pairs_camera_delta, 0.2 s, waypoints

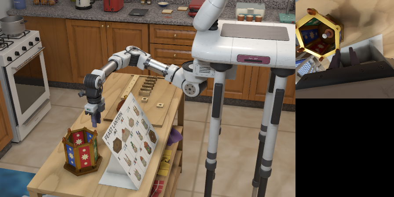R -247 117 1790, 1 87 49, 38 -46 80, 27. Base. Camera 1181, -2 -87 -49

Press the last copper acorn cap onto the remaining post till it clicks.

position x=+15 y=-44 z=+101 rotation rx=-0.4 ry=+0.4 rz=+0.0 grip=+2 | base forward=+0 left=+0 turn_left=+0.0
